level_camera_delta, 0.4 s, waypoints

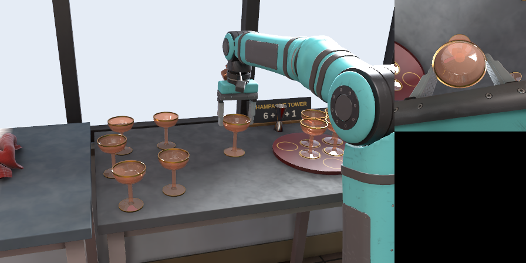R 122 438 1118, -1 100 0, -98 -1 -20, 82. Camera 600, 1 39 92, 100 -1 0

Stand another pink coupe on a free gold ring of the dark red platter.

R653477431500500499497
